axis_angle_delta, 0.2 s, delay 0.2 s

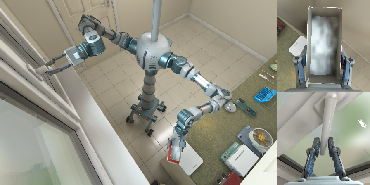R 631 -139 1705, 94 -34 -2, -19 -54 82, 20. L 527 463 1266, 51 15 -85, 29 -96 0, 64. Base. Camera 752 375 2140, -42 -29 -86, -53 85 -2

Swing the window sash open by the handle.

right position: -1.0 -2.4 3.8; rotation: -0.96 0.27 -0.04 18.0; gripper: 0.0
left position: -4.3 7.2 -4.9; rotation: 0.05 -0.01 1.00 10.5; gripper: 5.9
base: 0.0 0.0 0.0
